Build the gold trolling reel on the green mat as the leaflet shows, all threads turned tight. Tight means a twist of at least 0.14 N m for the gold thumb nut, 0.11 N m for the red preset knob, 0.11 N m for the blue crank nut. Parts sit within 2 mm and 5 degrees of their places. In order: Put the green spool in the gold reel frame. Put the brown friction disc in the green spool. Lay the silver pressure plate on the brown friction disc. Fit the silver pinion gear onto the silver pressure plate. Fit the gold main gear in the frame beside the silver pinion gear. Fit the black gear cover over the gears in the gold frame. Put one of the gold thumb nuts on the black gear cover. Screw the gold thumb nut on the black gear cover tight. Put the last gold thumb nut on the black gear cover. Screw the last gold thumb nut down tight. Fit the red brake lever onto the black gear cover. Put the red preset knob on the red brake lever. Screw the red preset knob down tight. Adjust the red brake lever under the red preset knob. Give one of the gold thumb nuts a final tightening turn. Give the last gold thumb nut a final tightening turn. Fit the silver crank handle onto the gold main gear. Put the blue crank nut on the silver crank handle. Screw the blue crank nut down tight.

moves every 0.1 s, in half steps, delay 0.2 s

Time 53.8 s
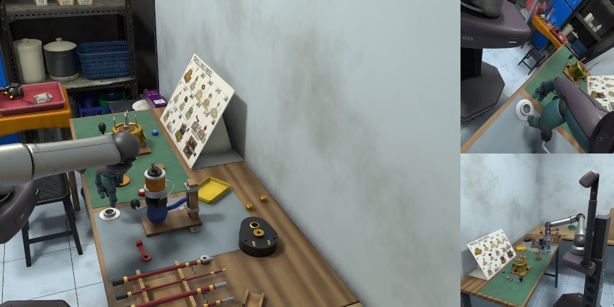C528 R418684523500600500444500583039t515520624i524574626m506574625r490540566l479539560e376614440

hold
hold
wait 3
R496516501e504514495
R495532503
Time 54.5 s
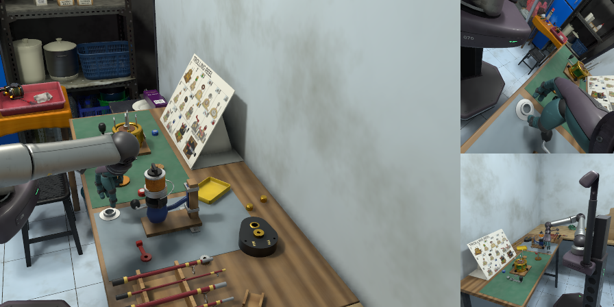C528 R418684523500600500444500583039t515520624i524574626m506574625r490540566l479539560e376614440

R495544503
R497544503t500505500i500495500m500495500
R497536503
R497526501t500505500i500494500m500495500
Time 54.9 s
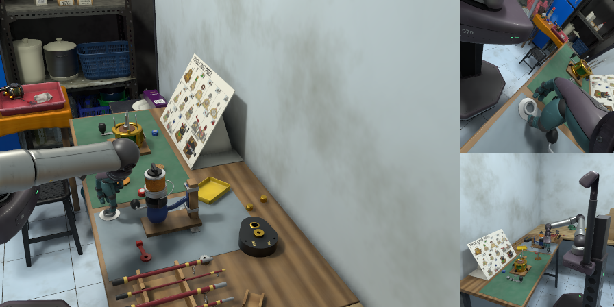C528 R417691523500600500444500583038t515520624i524573626m506573625r490540566l479539560e378618440

R498514499t500504500i500494500m500495500
Rt500499500i500494500m500495500
Ri500499500m500495500
Rt501505499i500497499m500499499
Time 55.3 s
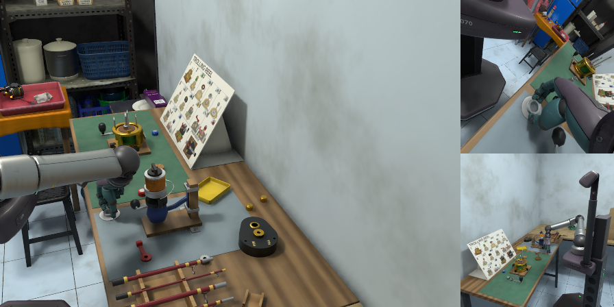C528 R417694523500600500444500583029t514523625i524567626m506567626r490540566l479539560e379619440

Rt502514497i499495498m500497498r500500498l500500498
Rt502521495i499492498m500494497r500500497
Ri499491498l500500497
Rm499493497r500500497
Ri499490497r500500497l501500498
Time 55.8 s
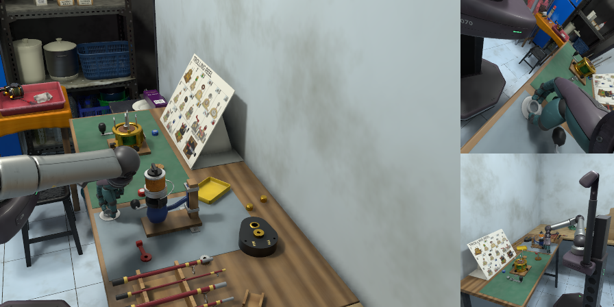C528 R417694523500600500444500583026t514525624i524567625m507566625r491540563l479539557e379619440

Rl501501498
Rr499500497l501501498
hold
Rm500493498r500501497l500500498
hold
Rr500501498l500500498e499464516
Re497426537
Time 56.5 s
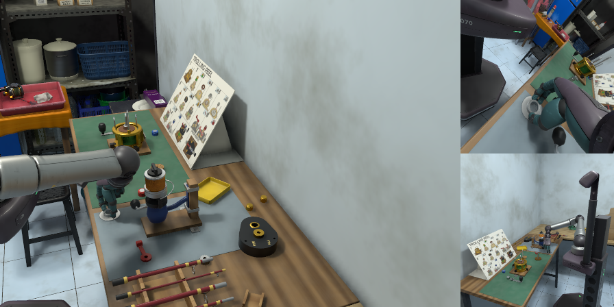C528 R417694523500600500444500583026t514525624i524567625m506566625r490541558l479540553e379619440

Re497400558
Rr499501499l500501499e496400566
Re498408573
Re499414575
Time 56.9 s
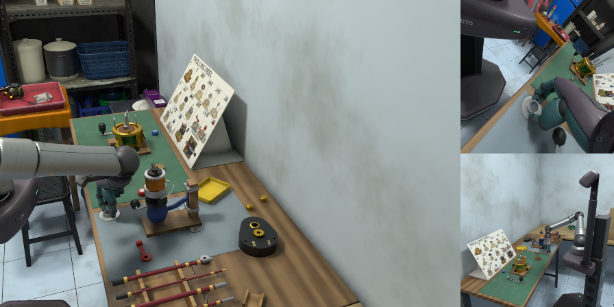C528 R417694523500600500444500583026t514525624i524567625m506566625r490542557l479541552e378605448

Re501422578
Re502430580
Re503438583
Re503444585
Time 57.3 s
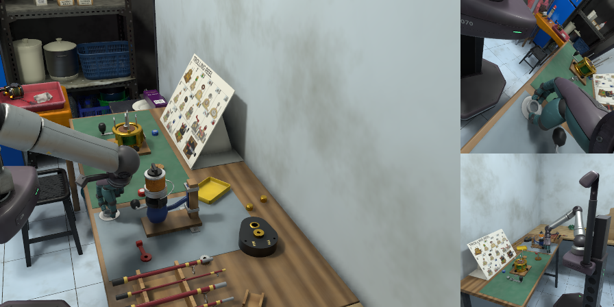C528 R417694523500600500444500583026t514525624i524567625m506566625r490542556l478541551e378590461

Re505452583
Re505458583
Re506464581
Re506472573
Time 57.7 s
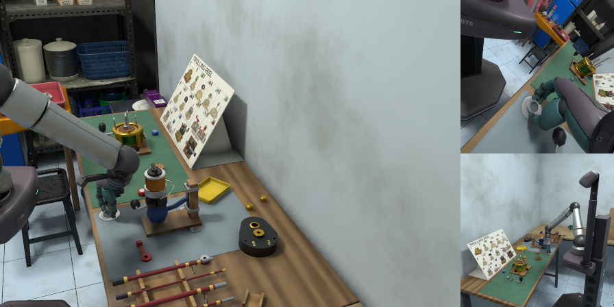C528 R417694523500600500444500583026t514525624i524567625m506566625r490542556l478541551e379581476

hold
hold
hold
hold
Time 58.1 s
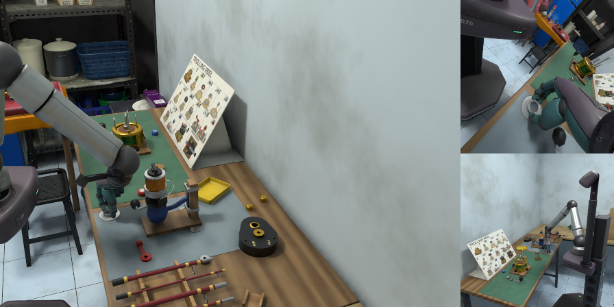C528 R417694523500600500444500583026t514525624i524566625m506566625r490542556l478541551e379577485

R497480501
R498456508500502500500
R495436536500510500500t503516496i498492498m500494498r500501499
R493428569500518500500t503513497i498493499m500496499
R492426606500526500500t503515496i498492498m500495498
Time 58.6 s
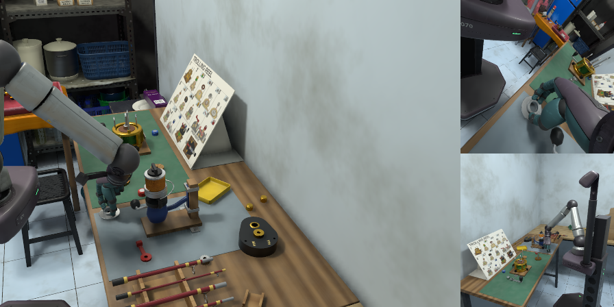C528 R417690524500600500445500583026t514525624i524566625m506566625r490542556l478541551e375575488

R491426627500530500500t502517496i499490498m500494498
R490426639502532501500t502519495i499489497m500493497
R489426643503532499500
R489426643503534499500t501518495
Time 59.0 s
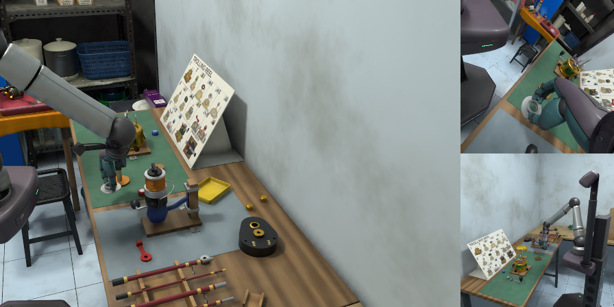C528 R416677543500600499459501591026t515525624i524567626m506566625r490543556l478541551e366569497

R489426643501534498500
R489426641502534501500
R489424641503534499500
R489426641503534499500
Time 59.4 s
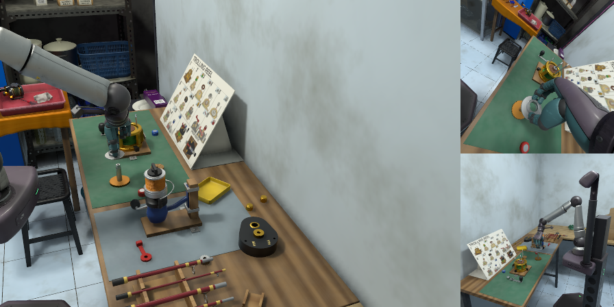C528 R415664568500600499478501598026t515525624i524567626m506566625r490543556l478541551e359566505

R489424641503532499500
R489426643502532501500
R489430641502534501500
R489452641503534499500
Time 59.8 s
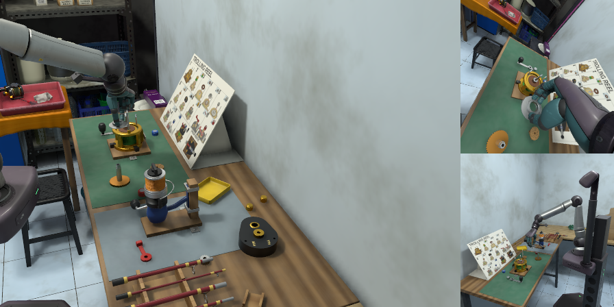C528 R413651594500600499498501600026t515525624i524567626m506566625r490543556l478541551e359566510

R492484634503532499500
R493534596503526499500
R495572555500518500500
R499582516
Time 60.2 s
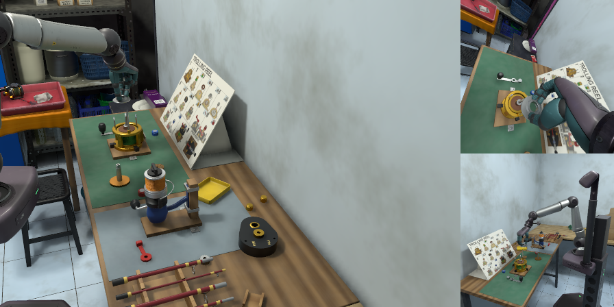C528 R411644619500600500517500598026t515526624i524567626m506566625r490543556l478541551e366568520

R499568502
R499540496503502499500
hold
hold
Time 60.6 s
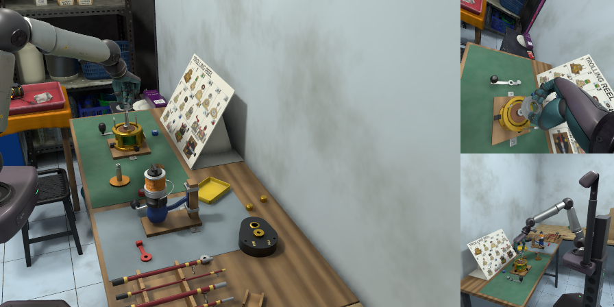C528 R411657624499600500523501597026t515525624i524567626m506566625r490543556l478541551e371570524

hold
hold
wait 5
R501498498501500503500
R503500499502500507500
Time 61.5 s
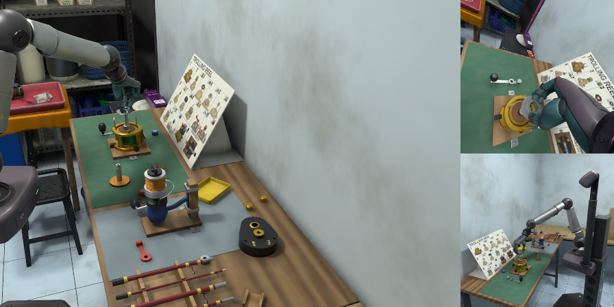C528 R411658623500600500524500597026t515525624i524567626m506566625r490543556l478541551e371570524

R503504499
R501508498
R498510499
R497512497
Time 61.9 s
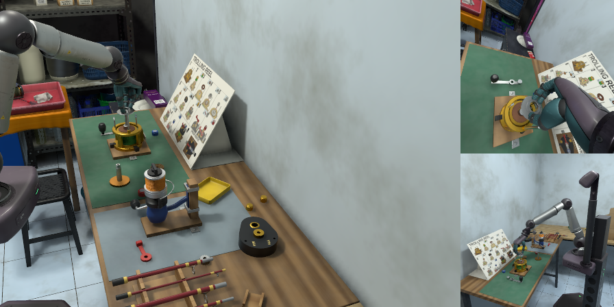C528 R412659623497600501524500597026t515525624i524567626m506566625r490543556l478541551e373571524

R497512497
R499512497
R499512497
R498512499
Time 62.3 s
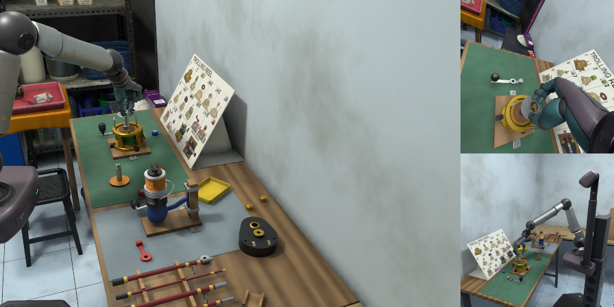C528 R411662623497600501524500597026t515525624i524567626m506566625r490543556l478541551e374571524

R497512497
R499512497
R499512497
R499510497
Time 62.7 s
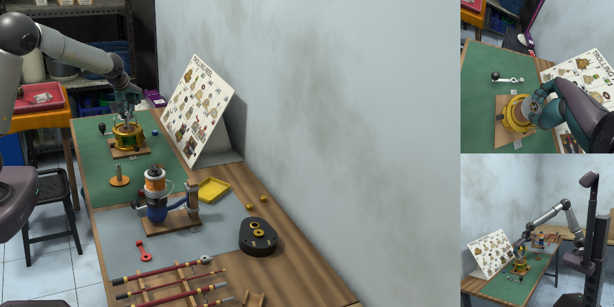C528 R411664623497600501524500597026t515525624i524567626m506566625r490543556l478541551e375572525

R498510499
R498512499
R499512497
R499512497
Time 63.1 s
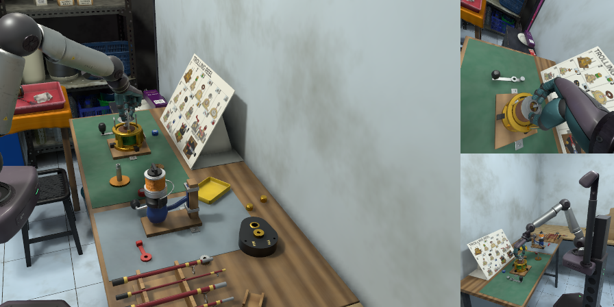C528 R412667624497600501524500597026t515525624i524567626m506566625r490543556l478541551e376573525

R499512497
R499512497
R497512497
R497512497
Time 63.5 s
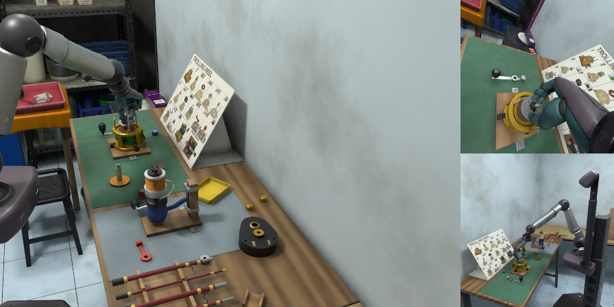C528 R412669624497600501524500597026t515525624i524567626m506566625r490543556l478541551e377573526

R499512497
R498512499
R498512499
R498512499
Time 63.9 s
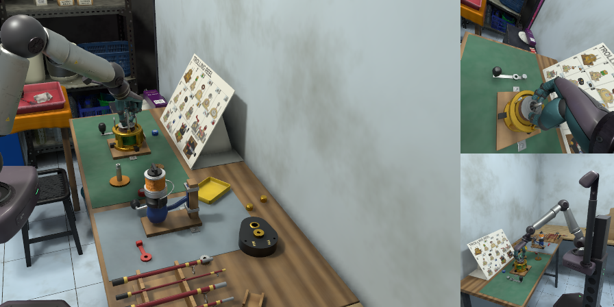C528 R412672623497600501524500597026t515525624i524567626m506566625r490543556l478541551e378574527

R499510497
R499508497
R499504497
Rt501518495i498488496m500494498
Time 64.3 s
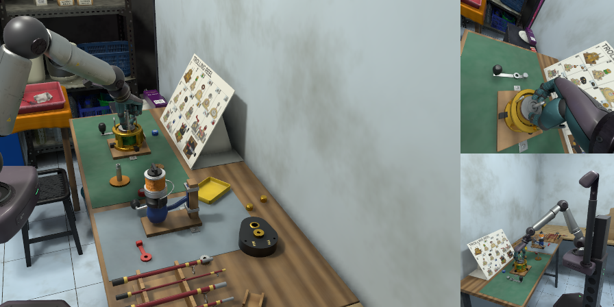C528 R411674623497600501524500597026t515525624i524567626m506566625r490543556l478541551e379575527

hold
hold
hold
Rt501511497i499493498m500496499
